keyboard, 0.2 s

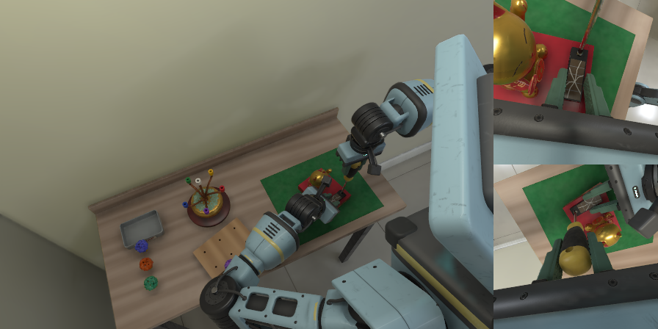R 248 792 472, -1 100 2, -94 0 -34, 33. L 211 944 443, 56 70 45, 61 2 -79, 25. Base. Camera 1769, -6 84 53, 100 7 0

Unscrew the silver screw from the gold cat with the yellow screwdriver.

R> q24 x18 L> x5
